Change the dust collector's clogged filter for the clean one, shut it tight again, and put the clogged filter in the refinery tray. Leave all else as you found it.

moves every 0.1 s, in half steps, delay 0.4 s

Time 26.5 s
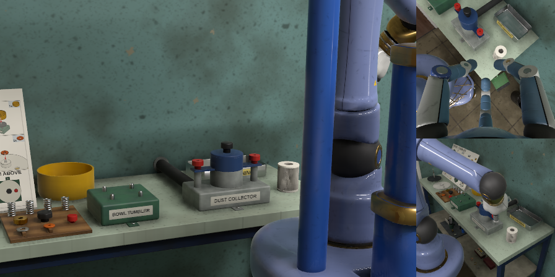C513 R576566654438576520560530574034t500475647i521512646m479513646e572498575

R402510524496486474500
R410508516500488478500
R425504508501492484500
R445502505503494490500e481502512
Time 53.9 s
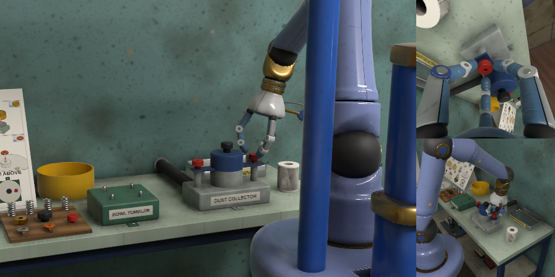C513 R532603664476596490435476428031t500476646i520512646m480512646e571502604

R500500500469616487500
R500500500471616487500
R500500500471616487500
R500498500471616489500
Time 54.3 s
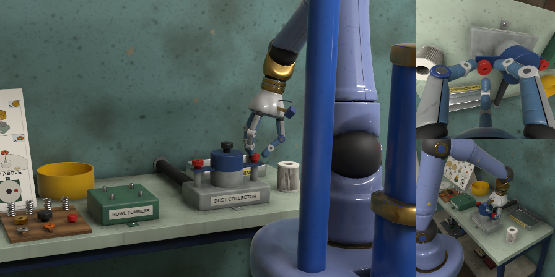C513 R532603664475596490403476509034t500475646i521512647m478512647e570502603

R500498500469616489500
R500500500469616489500
R500500500471616487500
R500500500471616487500
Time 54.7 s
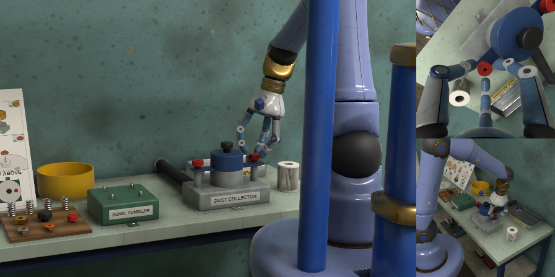C513 R532603664476596490444495583034t500475646i521513647m478513647e569502603

R500500500471616487500
R500500500469616489500
R500500500471618489500
R500500500471618487500
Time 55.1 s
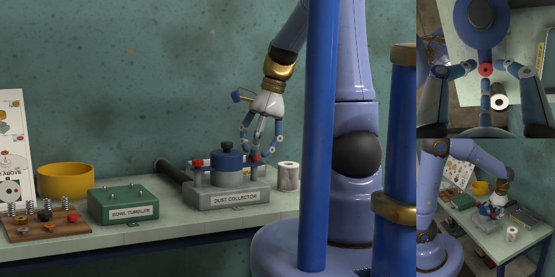C513 R532603664475596490527517595034t500475646i521513647m478513647e568502602

R500500500469616487500
R500500500469616489500
R500500500471616487500
R500502498471616487500
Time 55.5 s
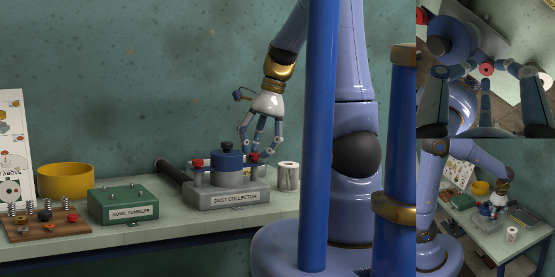C513 R532603664475596490590527535034t500475646i521513647m478513647e566502602

R500506500473608490500
R500506500481576492500
R498504500488544495500
R500504500492528497500
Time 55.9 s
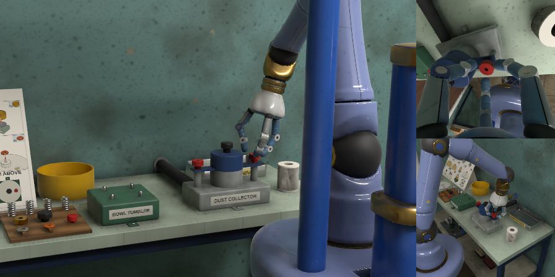C513 R532603664475596489585516449034t500475646i521513647m478513647e565502602

R500504500492526497500
R500504500492526497500
R498504500494528497500
R498504498492528497500e486500497
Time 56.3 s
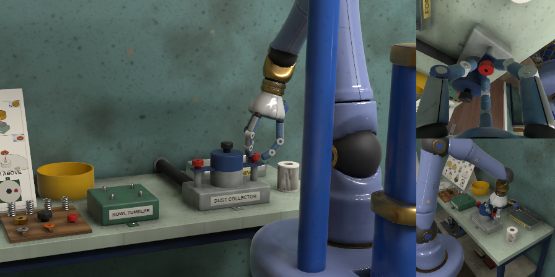C513 R532604664475596490542501409034t500475646i521513647m478513647e564502602

R500504498492526497500t500501500i499499500m502499500e464504495
R498502500496518498500t500505500i495497500m505497500e462504493
hold
Rt500505500i496497500m504497500
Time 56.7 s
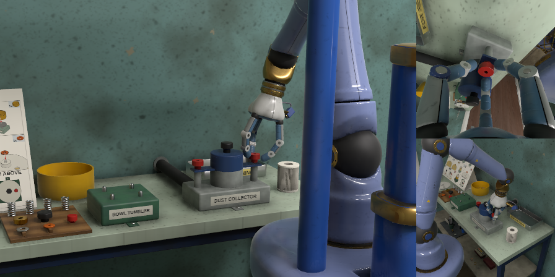C513 R532605664475596490523496403034t500475646i521513647m478513647e564502602

Rt500501500i497498499m502499499
Rt500503498i493496496m506497497
R500500500500498500500t500504498i492495496m506496497
R500500502508466503500t500505498i492495496m507496497
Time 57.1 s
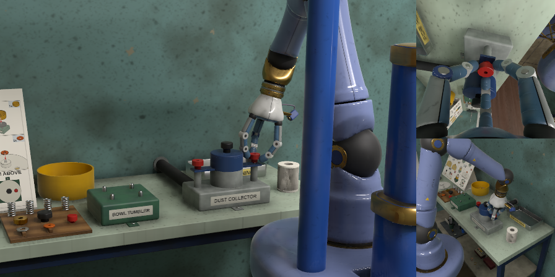C513 R532606664475596490510492401027t500479646i519511647m482510647e558503601

R500498502519422508500
R500498502527396510500
R500500500531388513500t500505498i492492496m508497496
R500500502531386513500i491491495m510497496
